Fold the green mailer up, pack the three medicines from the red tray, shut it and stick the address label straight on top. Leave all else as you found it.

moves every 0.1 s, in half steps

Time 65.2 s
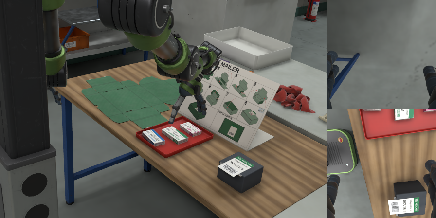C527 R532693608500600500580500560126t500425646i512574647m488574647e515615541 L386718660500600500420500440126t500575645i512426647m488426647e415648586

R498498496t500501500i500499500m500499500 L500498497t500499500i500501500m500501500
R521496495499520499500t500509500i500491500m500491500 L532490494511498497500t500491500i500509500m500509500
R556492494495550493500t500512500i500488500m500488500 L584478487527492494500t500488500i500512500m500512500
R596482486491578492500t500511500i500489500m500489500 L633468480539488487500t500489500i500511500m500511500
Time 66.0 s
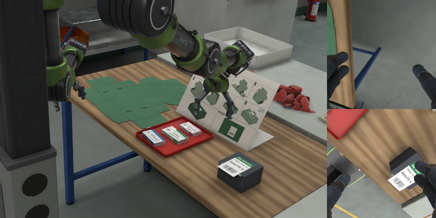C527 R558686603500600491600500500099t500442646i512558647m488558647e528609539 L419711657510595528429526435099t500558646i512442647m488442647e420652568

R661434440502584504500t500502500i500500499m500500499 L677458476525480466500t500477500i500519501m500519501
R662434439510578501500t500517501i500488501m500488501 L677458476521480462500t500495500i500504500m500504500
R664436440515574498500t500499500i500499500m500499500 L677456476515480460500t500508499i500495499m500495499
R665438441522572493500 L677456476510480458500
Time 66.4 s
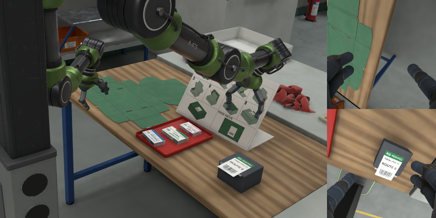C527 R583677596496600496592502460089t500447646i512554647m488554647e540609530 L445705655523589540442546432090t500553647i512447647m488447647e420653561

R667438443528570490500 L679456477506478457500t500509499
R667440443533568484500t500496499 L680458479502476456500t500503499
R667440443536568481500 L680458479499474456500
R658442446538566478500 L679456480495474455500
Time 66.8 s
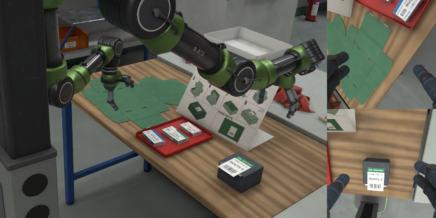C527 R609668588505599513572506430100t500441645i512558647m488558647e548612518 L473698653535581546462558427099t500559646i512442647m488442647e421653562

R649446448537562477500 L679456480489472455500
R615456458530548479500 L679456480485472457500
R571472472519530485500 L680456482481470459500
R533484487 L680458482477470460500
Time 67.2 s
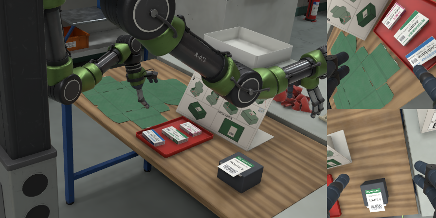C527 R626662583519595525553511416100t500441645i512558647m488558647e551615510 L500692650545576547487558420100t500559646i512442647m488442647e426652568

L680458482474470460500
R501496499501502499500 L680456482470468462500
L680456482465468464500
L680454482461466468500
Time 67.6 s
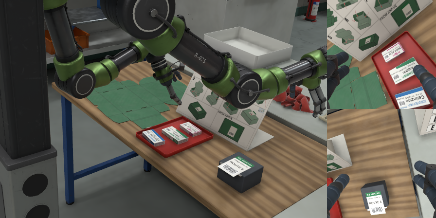C527 R627661583520595526552512416100t500441645i512558647m488558647e551616509 L528686648552573544511546412100t500559646i512442647m488442647e436650576

L682454483459468471500
L683454481455466476500
L682454483451466480500
L683452484448466486500
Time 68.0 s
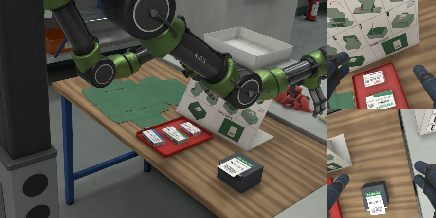C527 R627661583520595526552512416100t500441645i512558647m488558647e551616509 L555679646554576536531522408100t500559646i512442647m488442647e451643585

L683452484444466490500
L671454486445468499500
L648458488447470509500
R497498497 L623462489451476513500
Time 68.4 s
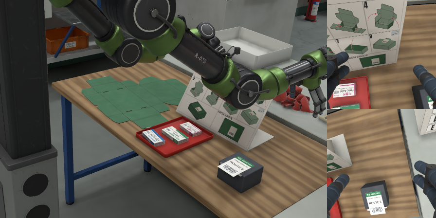C527 R627661583520595525552512416100t500441645i512558647m488558647e551616509 L581674644549584522547496412100t500559646i512442647m488442647e471628596

L582470493465482512500
L544480496
L514490496
hold
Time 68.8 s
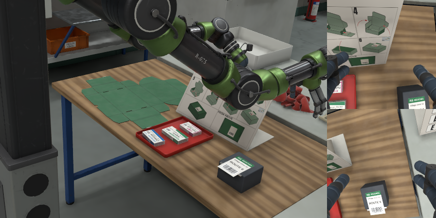C527 R627661583520595526552512416100t500441645i512558647m488558647e550616509 L589672644544589515552488416100t500559646i512442647m488442647e483614602

hold
hold
hold
hold
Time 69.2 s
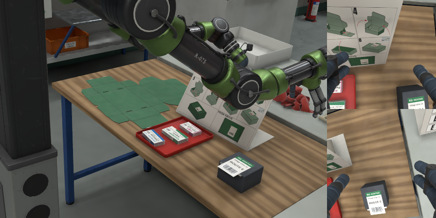C527 R627661583520595526552512416100t500441645i512558647m488558647e550616509 L589671644544589515552488416100t500559646i512442647m488442647e483614602

L494496497
R496496499
L493494496
hold
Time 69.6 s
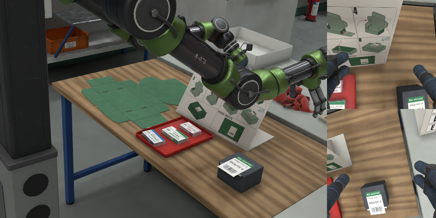C527 R627661583520595526552512416100t500441645i512558647m488558647e550616509 L589671643544589515552488416100t500559646i512442647m488442647e483614602

hold
R496498499
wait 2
B500501500
B500506500
L496498499 B499512501
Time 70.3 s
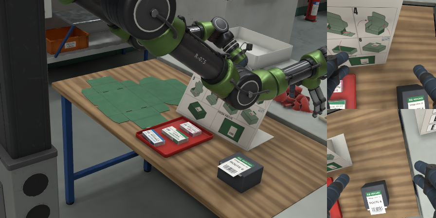C527 R627661583520595526552512416100t500441645i512558647m488558647e550616510 L588671644544589515552488416100t500559646i512442647m488442647e482615602

B498520501
B498526502
B498533502
B497538502
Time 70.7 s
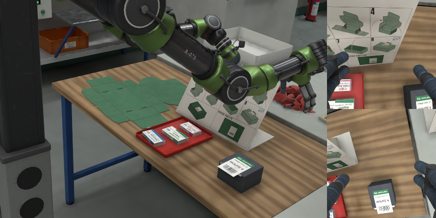C527 R620661592520595526553512416100t500441645i512558647m488558647e543616518 L581671652544589515553488416100t500559646i512442647m488442647e475615610

B497544502
B496549503
B496554503
B495559503
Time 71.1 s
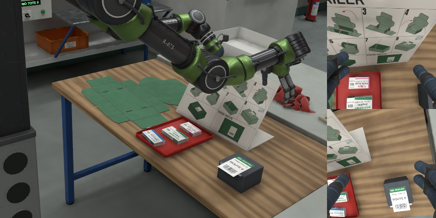C527 R606661608519595526553512416100t500441645i512558647m488558647e530616533 L567671668544589515553488416100t500559646i512442647m488442647e461615625

B496563503
B495566504
B495569504
B494571504
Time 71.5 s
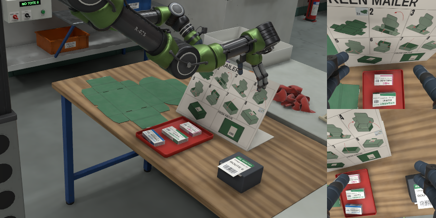C527 R587661630519595526554512417100t500441645i512558647m488558647e512616555 L547671690544589516554488417100t500559646i512442647m488442647e442615646

B495573504
B495574505
B495574505
B494574504
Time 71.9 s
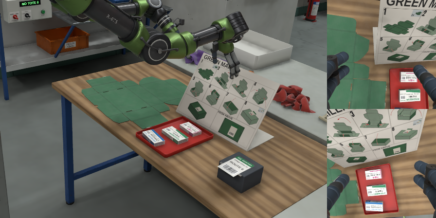C527 R565661655519595526555512417100t500441645i512558647m488558647e491616579 L524671714544589516555488418100t500559646i512442647m488442647e420614669

B494573504
B494572504
B495570504
B495568504
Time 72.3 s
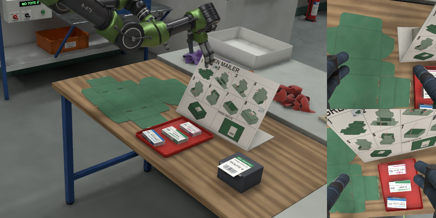C527 R543661679519595526556512418100t500441645i512558647m488558647e470616602 L502671738543588517556488418100t500559646i512442647m488442647e398615691

B495564504
B495560503
B496556503
B497552503
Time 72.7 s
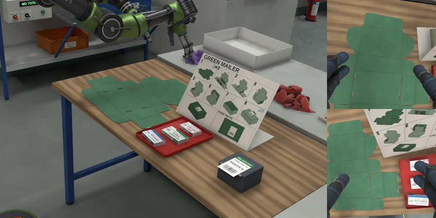C527 R524661699519595526557512419100t500441645i512558647m488558647e452616621 L482671758543588517557488419100t500559646i512442647m488442647e379614710

B497546503
B497540502
B497534502
B498529502
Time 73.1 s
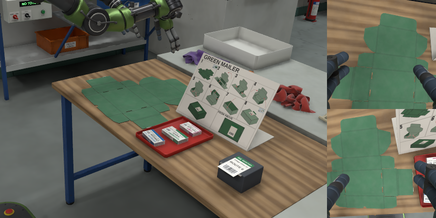C527 R511661713518595527558511419100t500441645i512558647m488558647e440616634 L469671771543588517558488419100t500559646i512442647m488442647e366614722

B499522501
B499516501
B499509500
hold
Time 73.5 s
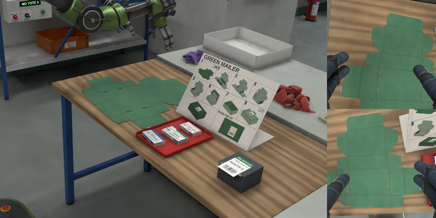C527 R506661719518595527558512419100t500441645i512558647m488558647e435616640 L464671777543588517558488419100t500559646i512442647m488442647e361614728

hold
hold
hold
hold
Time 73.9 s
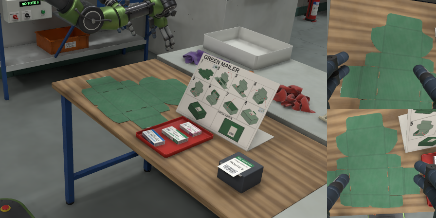C527 R507661718518595527558512419100t500441645i512558647m488558647e435616640 L464671776543589518558488419100t500559646i512442647m488442647e361614727

hold
hold
R496502499 L496502499
R497512497e504506504 L497510497e504504504
